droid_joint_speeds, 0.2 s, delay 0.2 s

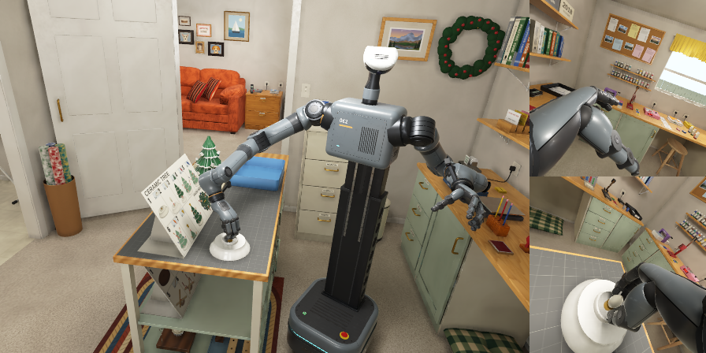R joints 35 50 -33 74 94 -71 -69, 592 -290 77, -1 -1 -100, 20 98 -1, 28, tips 17 24 123, 26 69 125, 6 69 124, -15 69 121. L joints -52 17 44 140 -112 28 -137, 369 419 339, 83 -33 -46, -46 -86 -22, 96, tips 17 13 122, 29 -106 123, 6 -107 125, -18 -107 121. Torso joints 800. Base. Camera 1453 450 836, -75 -51 -41, -58 81 5

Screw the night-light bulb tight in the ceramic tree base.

[0.42, -0.32, -0.19, -0.73, -0.08, -0.57, -1.01, 0.71, 0.000, 0.000, 0.000, 0.000, 0.000, 0.000, 0.000, 0.000, 0.000, 0.000, 0.000, 0.000, -0.02, -0.02, 0.00, 0.03, 0.00, 0.00, 0.00, 0.00, 0.000, 0.000, 0.000, 0.000, 0.000, 0.000, 0.000, 0.000, 0.000, 0.000, 0.000, 0.000, 0.000, 0.000, 0.000, 0.00]
